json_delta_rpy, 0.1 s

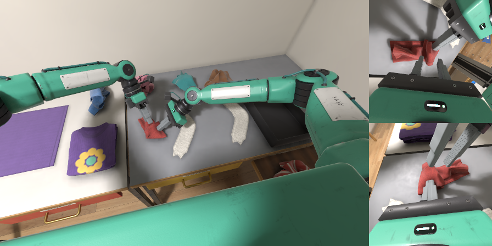R 532 6 834, -13 76 -64, 99 17 0, 0. L 558 51 873, -49 -24 -84, -76 -35 54, 37. Base. Head -12 54. Camera 128 -16 1411, 57 -12 -81, -21 -98 0

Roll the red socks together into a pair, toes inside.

{"right": {"grip": 0.01}, "left": {"position": {"x": -5.8, "y": -1.5, "z": 3.0}, "rotation": {"roll": 1.5, "pitch": -3.5, "yaw": -0.7}, "grip": 0.38}}
